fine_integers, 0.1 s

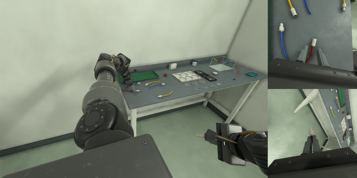R 435 251 165, 17 65 -74, 33 67 66, 6. L 329 844 27, 41 -10 -90, -23 -97 0, 32. Camera 78 85 576, 26 78 -57, 95 -31 0
43457,25097,16531,5805,28387,11141,564,32872,84432,2675,29943,-3514,6701,3163

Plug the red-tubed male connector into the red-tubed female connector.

43462,25099,16531,5796,28392,11145,23,33053,84321,1625,29852,-3850,6680,3163
